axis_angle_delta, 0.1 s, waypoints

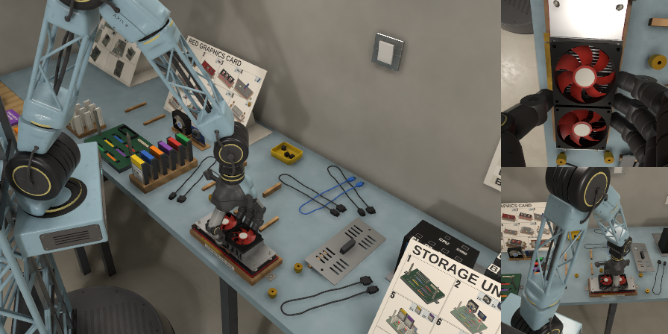R 497 -149 72, 1 0 -100, 89 46 1, 70, tips 0 -49 176, 30 44 178, 0 44 178, -30 44 178. Base. Camera 275 -1038 983, 23 76 -61, 96 -28 0

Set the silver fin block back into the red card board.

position: 0.1 0.0 -0.1; rotation: -0.73 -0.06 0.69 0.7; gripper: 6.3; thumb: 0.0 0.2 0.0; index: 0.0 -0.1 0.0; middle: 0.0 -0.1 0.0; ring: 0.0 -0.1 0.0
base: 0.0 0.0 0.0
